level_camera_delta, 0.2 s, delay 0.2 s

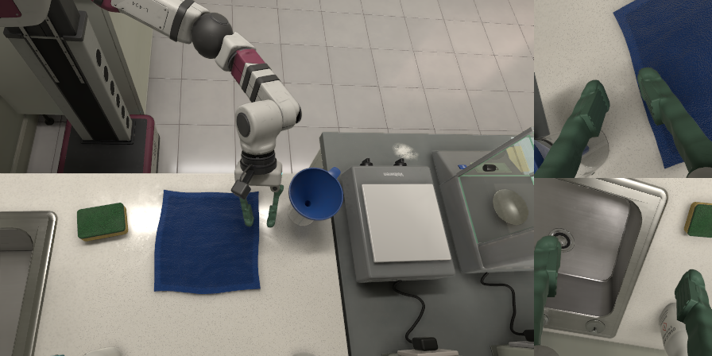R -445 542 168, 0 100 0, 100 0 5, 100. L 76 696 200, 12 77 -62, -98 21 7, 28. Camera 796, 12 92 38, 99 -13 0

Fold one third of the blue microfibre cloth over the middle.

R500500500 L499544480487484522500
